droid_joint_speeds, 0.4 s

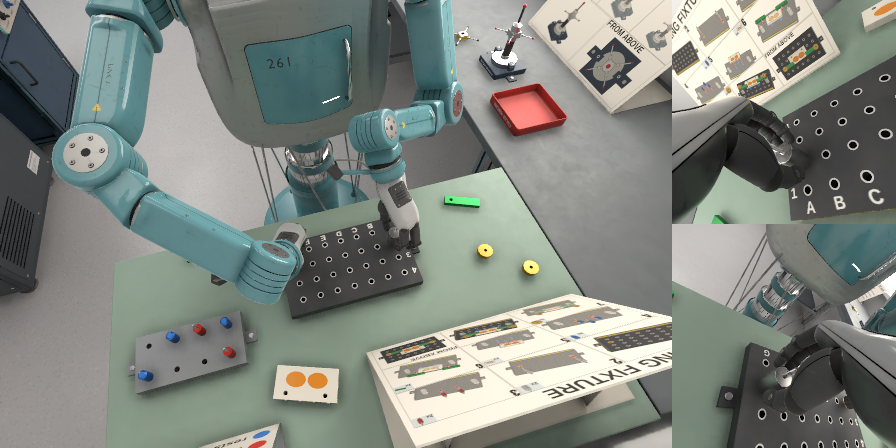R joints 80 22 -92 71 114 -88 -110, 435 -107 56, 0 1 -100, -91 42 0, 32, tips 15 24 124, 24 70 125, 7 70 125. L joints 26 13 -46 119 -12 -106 60, 435 102 56, 1 0 -100, -95 -33 -1, 31, tips 15 -24 124, 24 -70 126, 6 -70 125. Torso joints 307. Base. Camera 759 -77 719, -50 9 -86, 25 97 -4

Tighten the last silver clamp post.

[0.00, 0.00, 0.00, 0.00, 0.00, 0.00, 0.00, 0.77, 0.000, 0.013, 0.000, 0.000, -0.011, 0.001, 0.000, -0.013, 0.000, 0.00, 0.01, 0.01, 0.00, 0.02, 0.00, -0.01, 0.77, 0.000, -0.010, 0.000, 0.000, 0.014, 0.000, 0.000, 0.013, 0.000, 0.000, 0.000, 0.000, 0.000]
